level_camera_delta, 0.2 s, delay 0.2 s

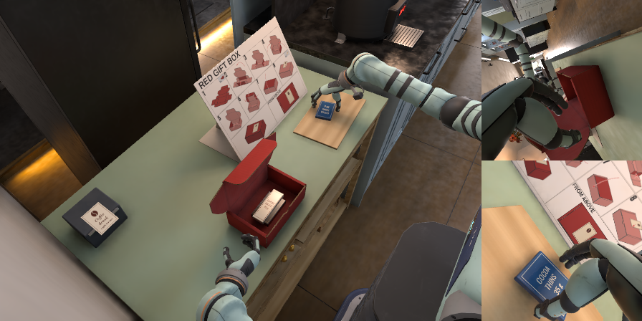R 240 821 883, 0 100 0, -93 0 36, 68, tips 13 -1 104, 18 80 105, 3 79 106. L -65 739 335, -41 48 77, -89 -1 -46, 35, tips 12 -16 104, 18 -63 105, 3 -63 105. Base. Camera 853, -6 78 62, 100 7 0

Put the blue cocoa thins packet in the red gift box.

R500510499500500500500t500501500i500499500m500500500 L500500500500500500501t500500500i500500500m500500500
